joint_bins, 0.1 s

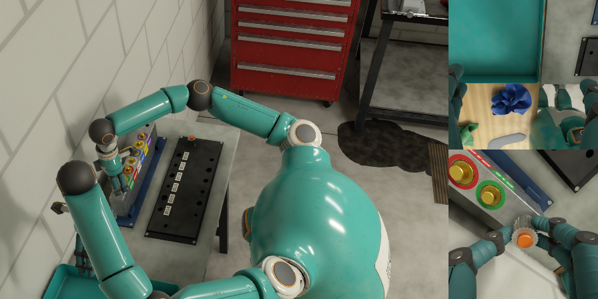R joints 125 37 -88 62 110 -89 -87, 590 -43 133, 0 1 -100, -74 67 1, 19, tips 0 -19 145, 12 17 146, -12 18 147. L joints 138 74 -79 84 -62 115 -44, 469 257 335, 0 0 -100, 0 -100 0, 126, tips 0 75 145, 12 -74 147, -12 -74 147. Torso joints 426. Base. Camera 42 757 1305, 17 -65 -74, -97 -24 -1

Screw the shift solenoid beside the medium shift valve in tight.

129 129 127 129 129 129 170 9 128 128 128 128 128 128 128 128 128 128 128 128 128 128 128 128 255 128 128 128 128 128 128 128 128 128 128 128 128 128
